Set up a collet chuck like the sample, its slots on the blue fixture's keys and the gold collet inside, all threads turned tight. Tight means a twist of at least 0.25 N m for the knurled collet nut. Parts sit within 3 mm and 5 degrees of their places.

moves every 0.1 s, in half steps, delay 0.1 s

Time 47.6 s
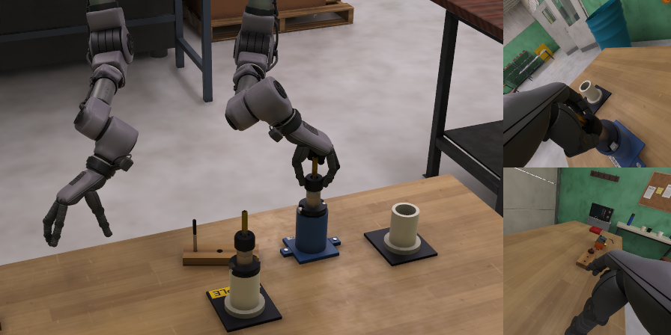C529 R412746618507593463410490457096t515488623i526605624m505606625r484606622l460602603e419683727 L537731651500600500400500495035t515478624i523429626m505429625r488457556l472460550e504686732

L500502500500524500500
L498502501500542500500
L501500502500564500500t500497500i500502500m500501500r500503510l501503508
L501500504500586500500t500489498i500506499m500505498r500503509
L501500502500602500500t501480496i499510498m500510497r500501504l500501504
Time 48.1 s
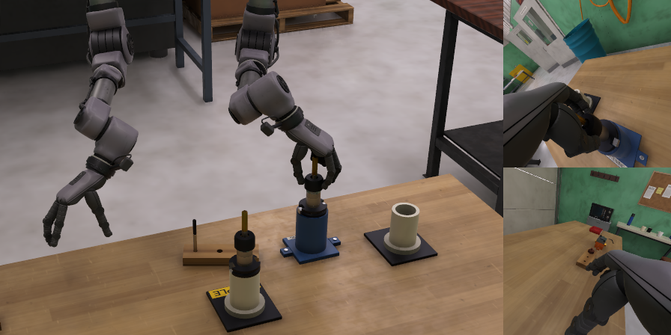C529 R412746618507593463410490457096t515488623i526605624m505606625r484606622l460602603e419683727 L537731651500600500408500538037t516479624i523428625m505428625r489460563l473463557e507687742

L501500502500608500500t501474493i499513497m500512496r500500497l500499498
L502500501498608501500t501476494m500511497r500500497
L502498499498610501500t501478494i499512497m500509497r500500497l500500498
L502498499498608501500t501480495i499510498m500508498r500499497l500499498
L502498499500610500500t501482496i499509498m500507498l500499498
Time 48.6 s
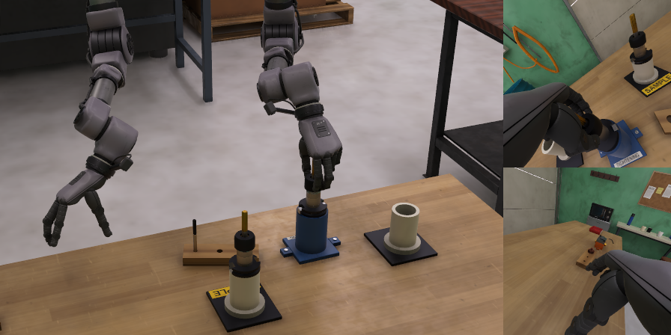C529 R412746619507593463410490457096t515488623i526605624m505606625r484606622l460602603e419683727 L537731652500600500479500598035t516478624i523429625m505429625r489460559l473462554e527685756

L502498499500608500500t500484496i499508498m500506498r500499498l500499498
L502498499501610502500t500485497i499507499m500505499r500499498l500499498
L502498499501610502500t500486497
L502498499501608502500r500499499l500499499
L501498498501610502500t500488498r500499499
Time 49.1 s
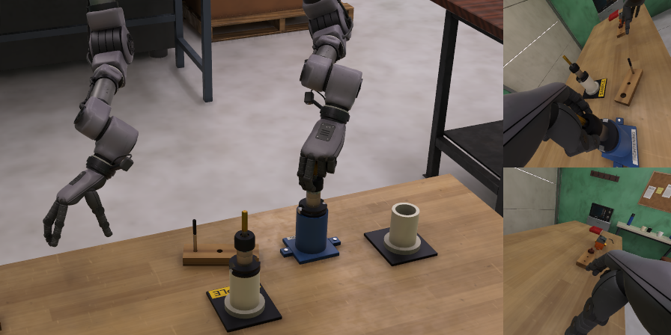C529 R412746619507593463410490457096t515488623i526605624m505606625r484606622l460602603e419683727 L537731652501600500568499574036t516478624i523428626m505429625r488458556l472460551e556677748

L501498498501610502500t500489498i500506499m500504499
L499498498501606502500t499490498
L499498498501596502500m500503499
L499498498501578502500t499491498i500505499
L499498498502558501500
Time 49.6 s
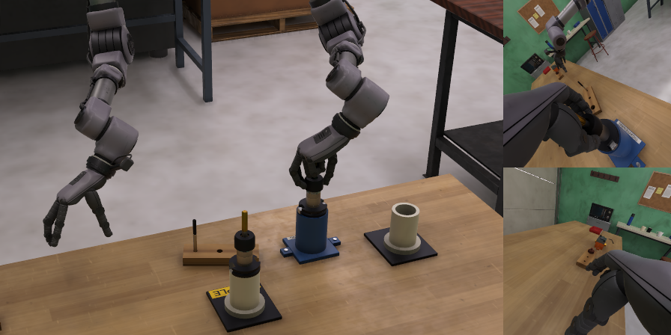C529 R412746619507593463410490457096t515488623i526605624m505606625r484606622l460602603e419683727 L537731652500600499600500497036t516479624i523428626m505429625r488457556l472460551e555676728

L499498498502536499500t499490498i500506499m500504499
L499498498502518499500t500487498i500507499m500505499
Lt500485497
L499498498500502500500m500505498
Lt500489498m500504499
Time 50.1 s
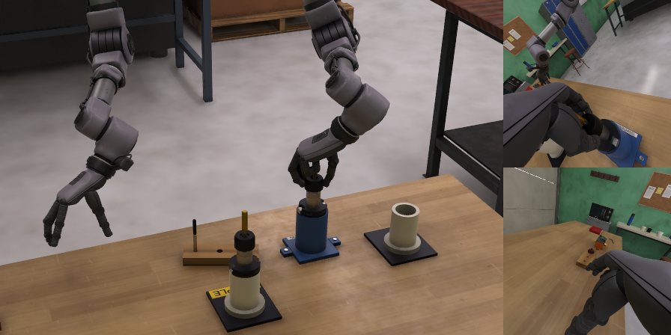C529 R412746619507593463410490457096t515488623i526605624m505606625r484606622l460602603e419683727 L537731652500600500598500480036t516479624i523428626m505429625r488457556l472460551e552676723

Lt500492499i500505499m500503499
L499498498500498500500t500497500i500501500m500501500
L499498498500496500500t500500499i500499500m500499500
L499500498500488500500t500500499
L499500498500476500500i500499500m500499500
L500500500500456500500t500501500i500499500m500499500
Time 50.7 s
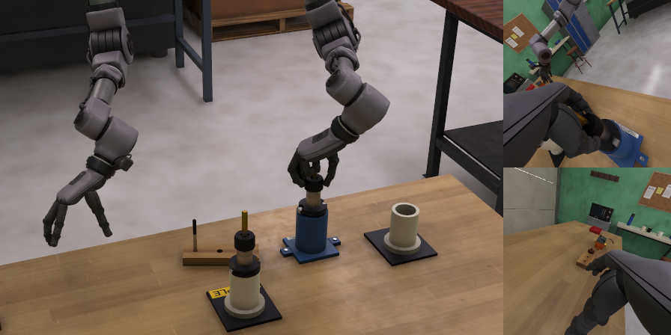C529 R412746618507593463410490457096t515488623i526605624m505606625r484606622l460602603e419683727 L537731651500600500599500489039t516481624i523427626m505428625r488457556l472460551e553676725

L501502502500436500500t500503501i500497500m500497500
L501502502500414500500t500505501i500495500m500495500r500501503l500501502
L499502502500396500500t500503500r500501505l500501504
L499502502500386500500r500501505l500501504
L499500502498382501500t500499500r500501506l500501505
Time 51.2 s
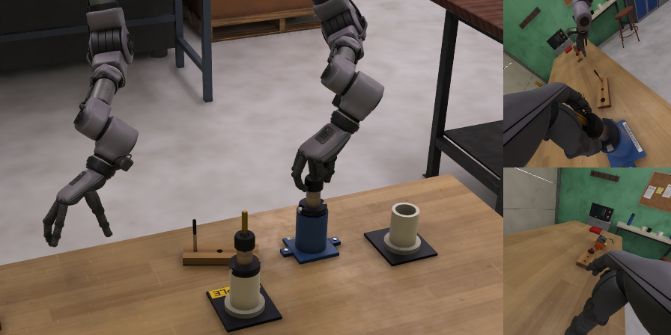C529 R413746618507593463410490457096t515488623i526605624m505606625r484606622l460602603e419683727 L537731652501600501578499563048t516485624i523422626m505422625r488458560l473461555e558676744

L498500501498386501500r500501505
L498500501498384501500i500501500r500501504l500501503
L498500501498384499500l500501502
L500500500499382498500
L500500500499386498500
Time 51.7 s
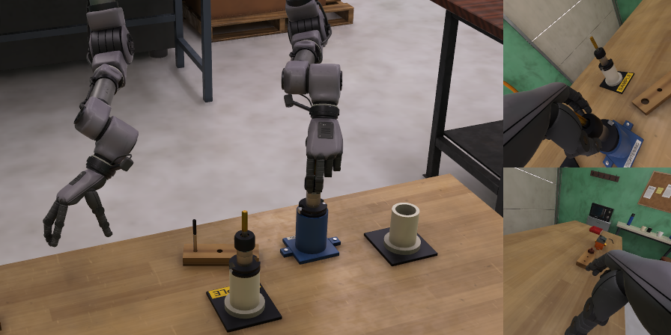C529 R412746619507593463410490457096t515488623i526605624m505606625r484606622l460602603e419683727 L537731652499600500488499599047t516484625i523422626m505422625r489460566l473462559e532684757

L500502500499384498500
L498502501501384498500
L498500499501382498500
L499498498501384498500
L500500500501386498500
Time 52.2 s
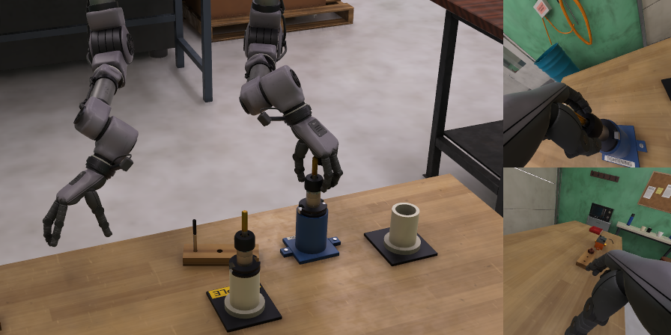C529 R412746618507593463410490457096t515488623i526605624m505606625r484606622l460602603e419683727 L537731651499600499409499542047t516484625i523422626m505422625r489460566l473462559e508687744

L500500500503400497500
L498498501503418497500t499498500i500503500m500502500
L498498501502444499500t499495500i499506500m500505500
L498500501502464499500i499506500m500505500
Lt500499500i500502500m500501500
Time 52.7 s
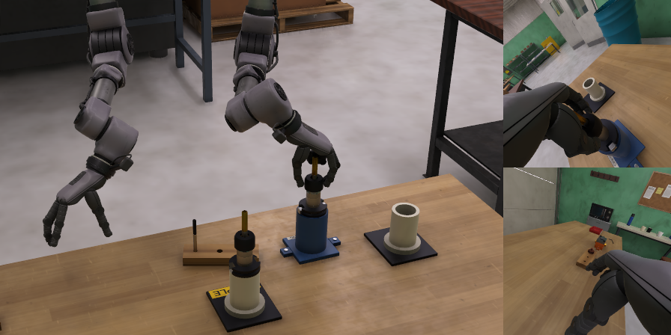C529 R412746618507593463410490457096t515488623i526605624m505606625r484606622l460602603e419683727 L537731651500600499402500479039t515480625i523427626m505426626r489460566l473462559e505685728

L500500500502500499500t501491498i500506498m500504498r500500499l500500499
L501500502500512500500t502483496i499509497m500507497r500500497l500500497
L501500502500524500500t501486497i499508498m500506498
L501500502500544500500t501483496i499510498m500507498r500500497l500500498
L500500500500564500500t501481495i499511498m500508498r500500497l500500498
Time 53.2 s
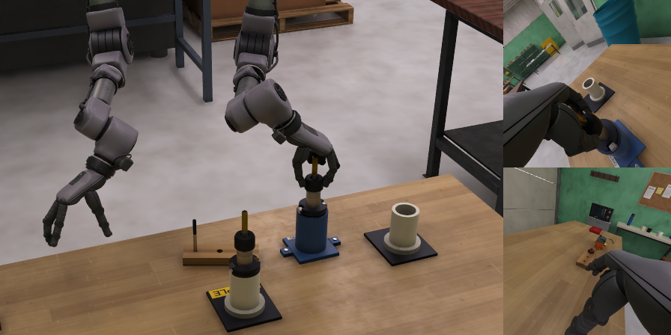C529 R412746618507593463410490457096t515488623i526605624m505606625r484606622l460602603e419683727 L537731651500600500400500494035t516478624i523428625m505428624r489460563l473462556e505686731

L500500500500588500500l500500498
L500500500500606500500t501479495i499512498m500508498r500500497l500500498
L502500501498612501500t501483496i499510498m500507498l500499498
L502500501498616501500t501482495r500499497l500499498
L502500501498618501500l500499498
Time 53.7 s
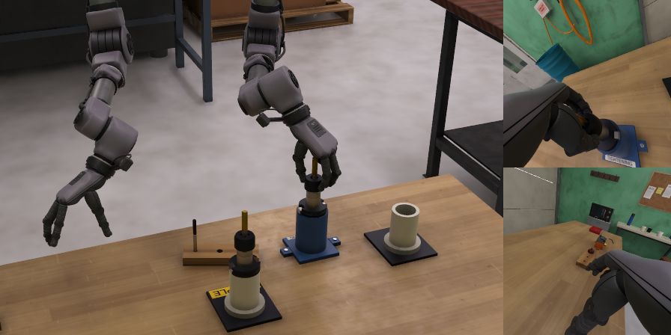C529 R412746619507593463410490457096t515488623i526605624m505606625r484606622l460602603e419683727 L537731652500600501433499574035t515478624i523428625m505428624r488459558l473462553e513687751

L502500499498616501500t500482496r500499498l500499498
L502498499498614501500t500484496i499509498m500506499r500499499
L502498499500614500500m500505499r500499499l500499499
L502498499501616502500t500485496i499508498r500499499
L501498498501616502500t500486497
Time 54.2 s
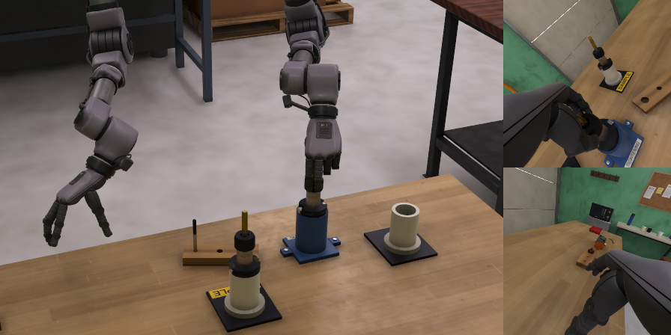C529 R412746619507593463410490457096t515488623i526605624m505606625r484606622l460602603e419683727 L537732652501600500529499596035t515478624i523429625m505428625r488458556l472460551e544681755

L501498498501616502500r500499500
L501498498501618502500t500484496
L501498498501614502500t500483496i499509498m500506498
L501498498501614502500t500482496
L499498498501598504500
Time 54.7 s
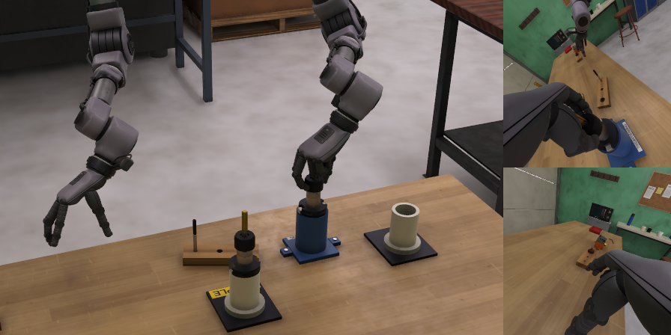C529 R412746619507593463410490457096t515488623i526605624m505606625r484606622l460602603e419683727 L537732652501600499597499526035t515478624i523428625m505428625r488457556l472460551e558675735

L499498496502582501500
L499498496502558501500
L497496497502534499500
L498496499502516499500
hold
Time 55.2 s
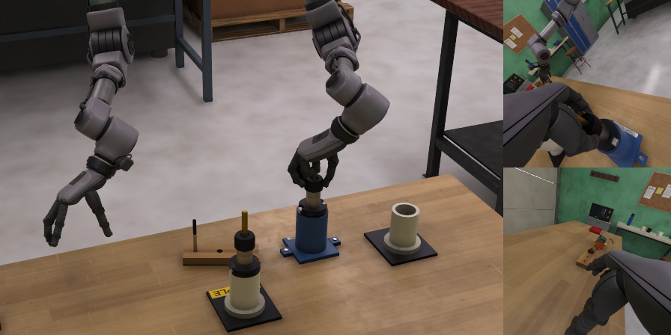C529 R412746619507593463410490457096t515488623i526605624m505606625r484606622l460602603e419683727 L537732652500600500598500481035t515478624i523428625m505428625r488457556l472460551e552677723

hold
Lt500488497i500507499m500504499
L499498498500496500500t500496500i500502500m500502500
L499498498501488502500t500501500i500499500m500499500
L499498498501476502500
L499500498500456500500i500499500m500499500
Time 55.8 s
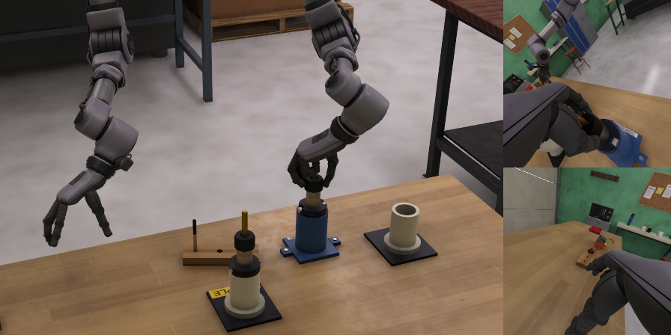C529 R412746619507593463410490457096t515488623i526605624m505606625r484606622l460602603e419683727 L537731652500600500599500484037t515479624i523428625m505428625r488457556l472460551e552676723

L500502500500436500500t500500499i500499500m500499500
L501502502500412500500t500502500i500497500m500497500
L499502502500394500500t501504500i500496500m500496500
L499502502500388500500m500497500
L498500501498384501500r500502504l500501504
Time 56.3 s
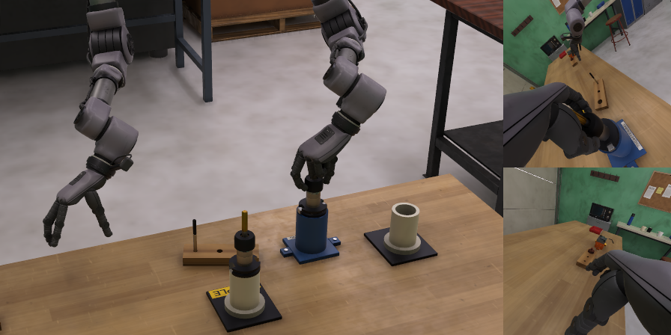C529 R412746619507593463410490457096t515488623i526605624m505606625r484606622l460602603e419683727 L537732651501600501584499554045t515483624i523423625m505424625r488457556l472460551e558676744

L500500500498384501500m500499500r500501505
L498500501498384501500r500501505l500501505
L498500501498386499500r500501505l500501504
L500500500499386498500r500501504l500501504
L501502502501382498500r500501504
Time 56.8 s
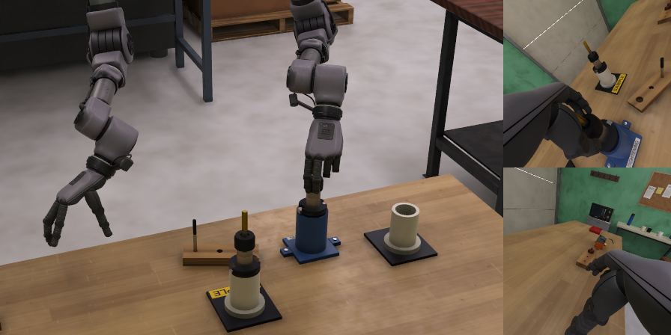C529 R412746619507593463410490457096t515488623i526605624m505606625r484606622l460602603e419683727 L537731651499600500498500600047t515484624i523423625m505422625r489459563l473462557e532684757

L500502500501384498500
L498500501501384498500
L498500501501382498500
L498500499501384498500
L499500498501386498500
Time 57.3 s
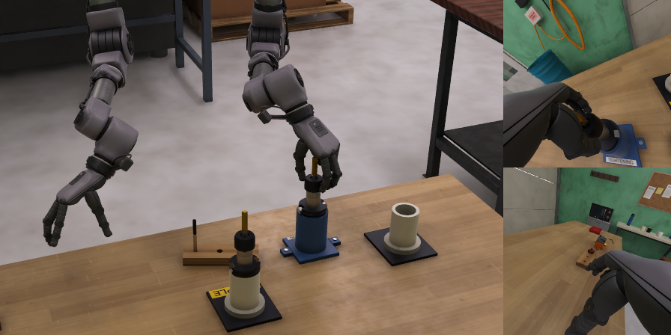C529 R412746619507593463410490457096t515488623i526605624m505606625r484606622l460602603e419683727 L537732652499600500413499550047t515484624i523423625m505422625r489460566l473462559e507687744

L500498500501402498500
L500498500503420497500t500498500i500502500m500501500
L500500500503444497500t500495500i500505500m500504500
L500500500502464499500
Lt500496500i500504500m500504500
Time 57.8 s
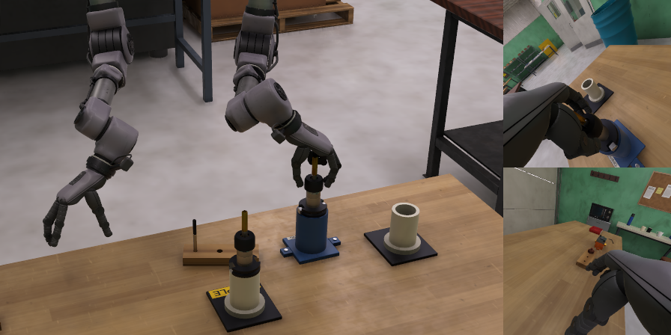C529 R412746618507593463410490457096t515488623i526605624m505606625r484606622l460602603e419683727 L537731651500600500402500481042t515481624i523426625m505425625r489460566l473462559e505685728

L501500502502498499500t500500501i500501500m500501500
L500500500502512499500t501485497i499507498m500506498r500500499l500500499
L500500500500524500500t502472492i499513497m500512496r500500497l500500497
L500500500500544500500t502477493i499511497m500510497
L500500500500564500500t502475493i499514497m500512497r500500497l500500498
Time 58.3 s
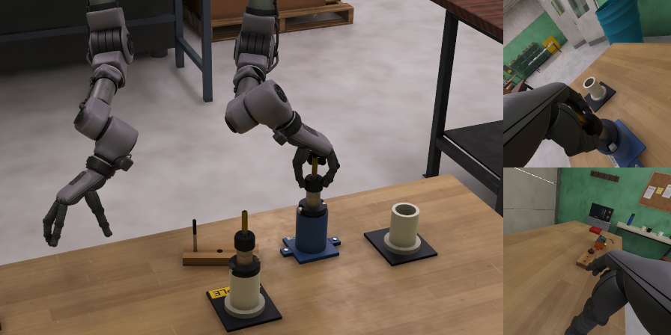C529 R412746618507593463410490457096t515488623i526605624m505606625r484606622l460602603e419683727 L537732651500600500401500489035t515477624i523428625m505428624r489460564l473462557e504686731

L502500499500586500500t502474493i499515497m500513497r500500497l500500498
L502498501498604501500t502475493i499514497m500512497l500500498
L501500502498614501500t501476493i499512497m500511497r500500497l500500498
L501500502498618501500t501481495i499509498m500508498l500499498
L500500500500614500500t500486497i500507499m500505499r500499497l500499498
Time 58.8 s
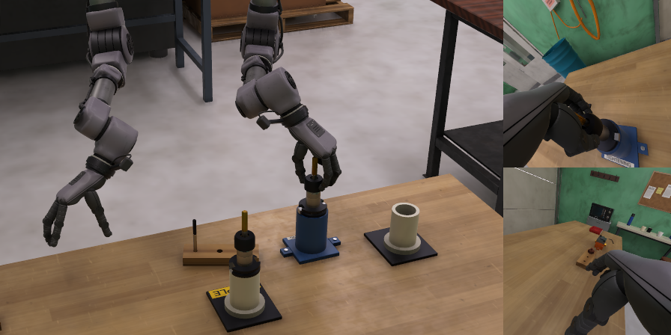C529 R412746619507593463410490457096t515488623i526605624m505606625r484606622l460602603e419683727 L537732652500600501426500568034t515478624i523429625m505429625r489460560l473462554e513687751

L502500499500614500500t500490498i500505499m500504499r500499497l500499498
L502500499499614502500t500492498i500504499m500503499l500499498
L502500499499616502500t500493499i500503500m500502500r500499499
L500498500501616502500t500491498i500504499m500502499
L500500500501616502500t499486498i500507499m500505499
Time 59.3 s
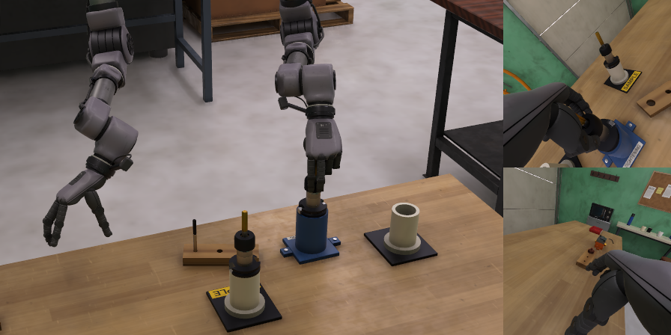C529 R412746619507593463410490457096t515488623i526605624m505606625r484606622l460602603e419683727 L537732652501600500519500598036t516479624i523429625m505428625r488458556l472460551e544681755

L502500499501616502500t500484496i499508498m500506498r500499500
L502498499502616501500t500482496m500507498
L502498499502616501500t500483496l500499500
L501498498503614503500t500484496
L499498498503600503500r500500499
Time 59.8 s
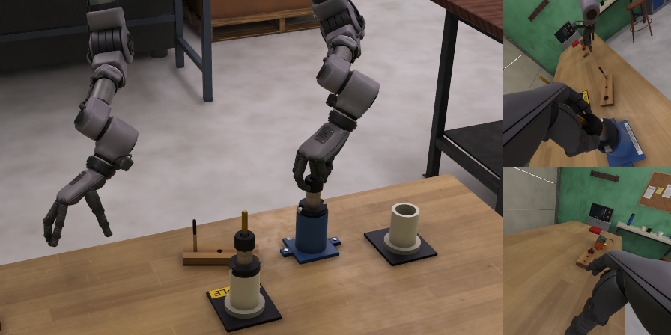C529 R412746619507593463410490457096t515488623i526605624m505606625r484606622l460602603e419683727 L537732652501600499594499535035t516478624i523429625m505428625r488457556l472460551e558675735

L499498498502582501500
L499498498502556501500
L499496498502536499500
L499498498502518499500t500483496i499509498
hold
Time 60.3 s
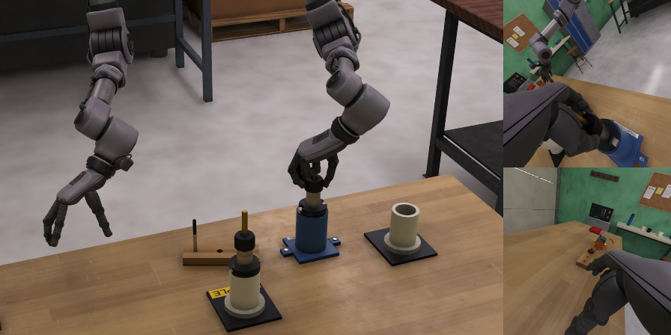C529 R412746619507593463410490457096t515488623i526605624m505606625r484606622l460602603e419683727 L537732652500600499598500481035t515478624i523429625m505428625r488457555l472459551e552677722

hold
L499498498500498500500t500487498i500507499m500506499
L499498498500494500500t500496500i500502500m500502500
L499498498500486500500t500501500i500499500m500499500
L499498498500476500500
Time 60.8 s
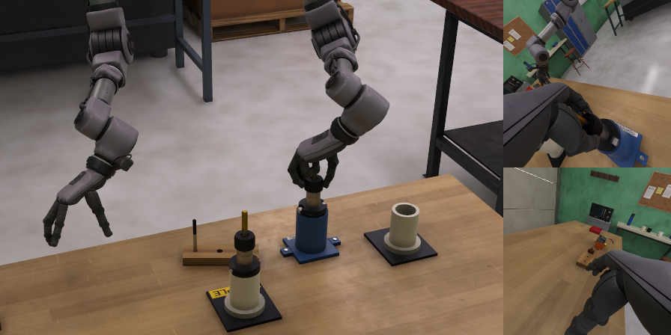C529 R412746619507593463410490457096t515488623i526605624m505606625r484606622l460602603e419683727 L537732652500600500598500482037t515479625i523428625m505428625r488457555l472459551e552676723

L500500500500456500500i500499500m500499500
L501502502500436500500t500500499i500499500m500499500
L501502502500412500500t500502500i500497500m500497500
L501502502500394500500t500504500i500497500m500496500
L499500502500384500500t501504500
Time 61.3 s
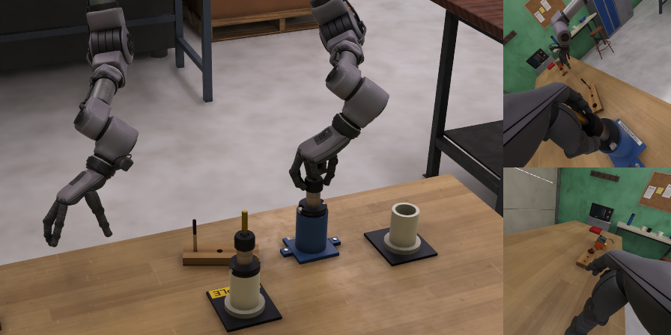C529 R412746618507593463410490457096t515488623i526605624m505606625r484606622l460602603e419683727 L537732651501600500593499536042t515482624i523425625m505425625r488457555l472459551e559675740

L498500501499386502500t500502500i500498500m500498500r500502504l500501503
L498500501498386501500r500501505l501502505
L498500501498386501500r500500506l501502506
L498500501499382498500r500501506l500502505
L500502500499384498500
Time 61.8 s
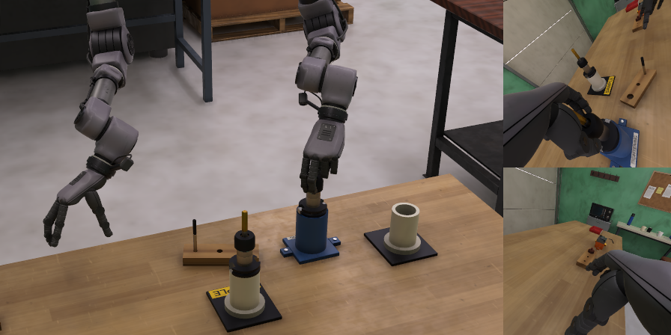C529 R412746619507593463410490457096t515488623i526605624m505606625r484606622l460602603e419683727 L537732651499600500519500598047t515484624i523422625m505423625r488458561l473462557e539683756

L500502500499382498500r500501503
L499502502499384498500l500500501
L498500501501384498500r500500501
L498500501501382498500
L499500498501382498500
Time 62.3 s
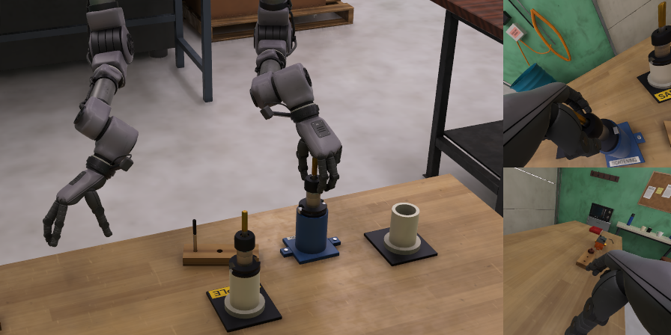C529 R412746619507593463410490457096t515488623i526605624m505606625r484606622l460602603e419683727 L537732652499600500426499568047t515484624i523422625m505423625r489460565l473463559e510687748

L500500500501384498500
L500500500501400498500
L498498501504420499500t500498500i500502500m500502500
L498500501504444499500t500495500i500505500m500505500
L500500500502466499500
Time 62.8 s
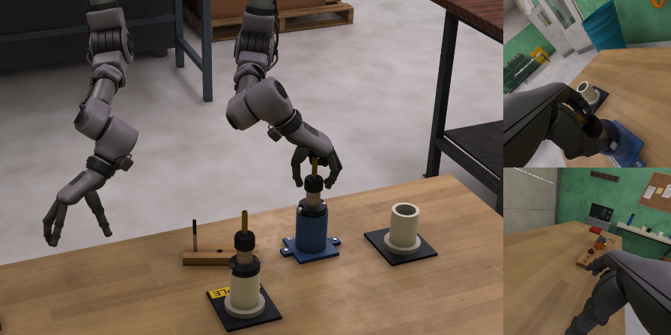C529 R412746618507593463410490457096t515488623i526605624m505606625r484606622l460602603e419683727 L537732651500600499401499487045t515483624i523423625m505424625r489460566l473463559e505686729

Lt500496500i500505500m500504500
L501500502502498499500t500501500i500501500m500501500
L500500500502512499500t501485497i499507498m500507498r500500499l500500499
L500500500500524500500t502469491i499515496m500514495r500500497l500500497
L500500500500544500500t503462486i499519495m500518493
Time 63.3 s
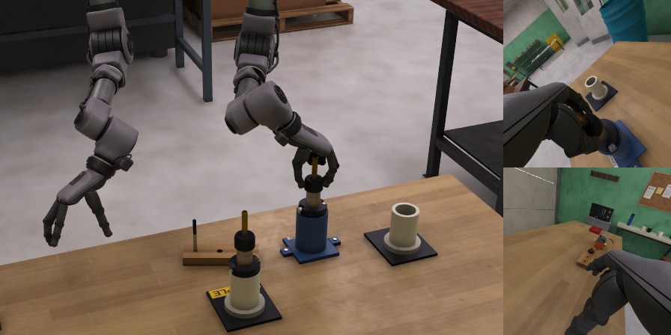C529 R412746618507593463410490457096t515488623i526605624m505606625r484606622l460602603e419683727 L537732651500600500402500483036t516479624i523428625m505429625r489460565l473463559e505686729

L500498500500564500500t503466488i499517495m500516494r500500497l500500497
L501498502500586500500t503469490i499516496r500500497l500500498
L502500501498604501500t502474493i499514497m500513496l500500498
L502500501498614501500t502480495i499511498m500510497r500500497l500500498
L501498502498616501500t501485497i499507499m500507498l500499498
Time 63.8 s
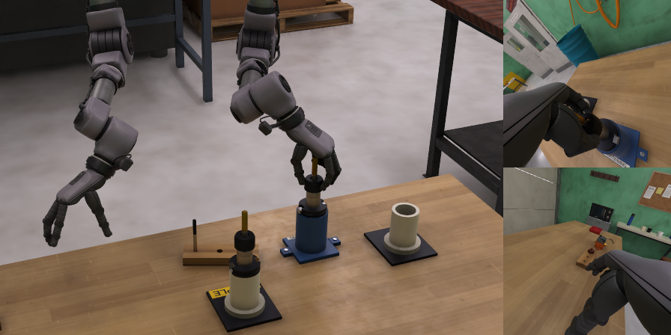C529 R412746618507593463410490457096t515488623i526605624m505606625r484606622l460602603e419683727 L537732651500600500414499550034t515478624i523429625m505429625r489460560l473463555e510687747

L502498501498616501500t501489498i500505499m500505499r500499497l500499498
L502500499498616501500t500492498i500504499m500504499l500499498
L500500500498618501500t500494499i500503499m500503499l500499499
L500498500500616500500t499492498i500504499r500499500l500499499
L500498500500618500500t500487498i500506499m500505499l500499500
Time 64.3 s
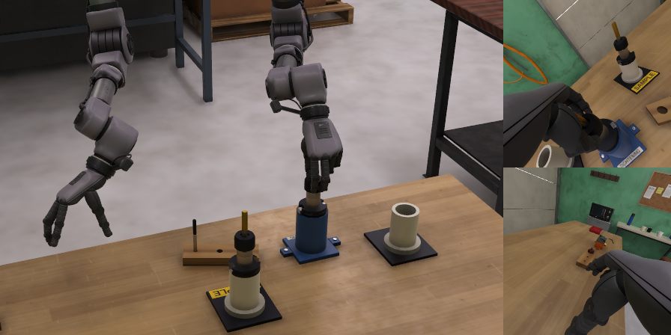C529 R412746619507593463410490457096t515488623i526605624m505606625r484606622l460602603e419683727 L537732652501600500498500600036t516480624i523429625m505429625r488459557l473461552e538683756

L500498500501616502500t500480495i499510498m500509497
L502498499501616502500t501476494i499512498m500511497r500499499
L502498499501614504500t501478495l500499499
L502498499501618504500t501479495i499511498m500510497
L499498498501612502500t500482496i499509498m500509497
